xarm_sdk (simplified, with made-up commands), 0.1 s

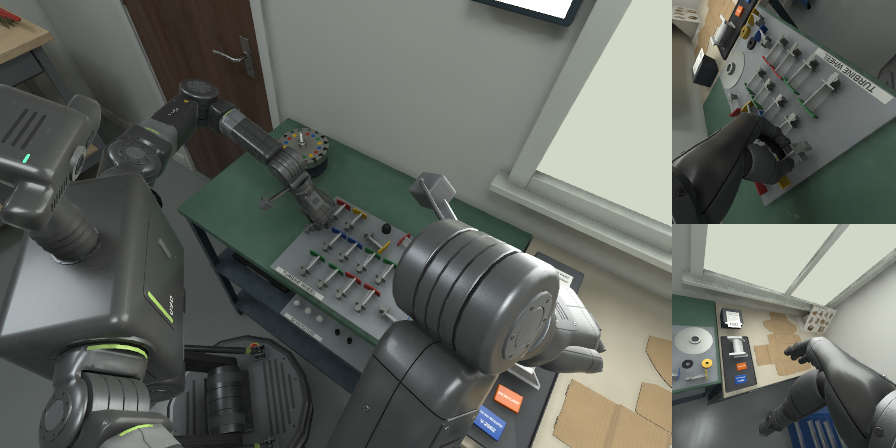R 502 -286 541, 0 0 -100, 100 0 0, 96, tips 15 -12 123, 21 106 124, 4 106 125, -13 107 122, -28 104 102. L 375 270 64, 0 32 -95, -62 74 26, 1, tips 15 -39 124, 24 -55 125, 6 -55 125, -10 -40 60, -21 -40 55. Base. Camera 299 -385 943, 12 58 -80, 98 -22 -1
right.set_servo_cartesian([501.6, -286.4, 541.0, 180.0, 0.0, 90.0])
right.set_gripper_position(850)
right.move_thumb(14.9, -12.0, 123.1)
right.move_index(21.1, 105.6, 124.2)
right.move_middle(3.9, 106.3, 125.3)
right.move_ring(-12.6, 106.7, 121.6)
right.move_little(-28.2, 104.4, 102.2)
left.set_servo_cartesian([375.0, 270.2, 64.5, 164.8, 11.5, -142.8])
left.set_gripper_position(9)
left.move_thumb(15.3, -38.9, 124.1)
left.move_index(23.9, -55.1, 125.0)
left.move_middle(5.9, -54.9, 125.2)
left.move_ring(-9.7, -39.9, 60.4)
left.move_little(-20.7, -40.0, 54.8)
base.move(0.0, 0.0, 0.0)

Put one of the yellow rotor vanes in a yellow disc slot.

right.set_servo_cartesian([501.6, -286.7, 541.0, 179.9, 0.0, 90.0])
left.set_servo_cartesian([374.8, 297.0, 112.6, 164.8, 11.5, -138.6])
left.set_gripper_position(0)
left.move_thumb(16.8, -53.2, 118.5)
left.move_index(22.3, -47.9, 122.3)
left.move_middle(6.1, -47.7, 121.7)
left.move_ring(-9.7, -39.9, 58.6)
left.move_little(-20.8, -39.8, 53.1)
